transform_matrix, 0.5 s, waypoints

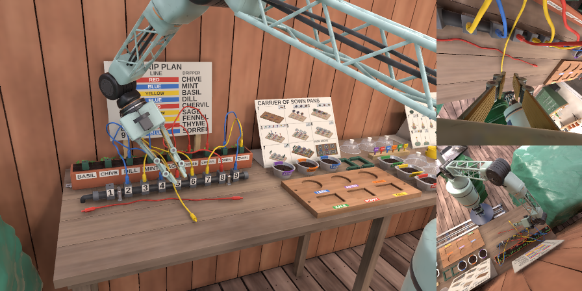R 369 -723 117, -46 38 -80, -88 -14 44, 24. Base. Camera 593 164 602, -35 -85 -38, -93 36 6
matrix: -0.057 -0.885 -0.462 0.369 -0.916 -0.138 0.377 -0.723 -0.398 0.445 -0.802 0.117; gripper: 0.024
base: 0.000 0.000 0.000

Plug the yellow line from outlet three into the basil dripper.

matrix: 0.077 -0.993 -0.093 0.347 -0.708 -0.120 0.696 -0.711 -0.702 0.013 -0.712 0.075
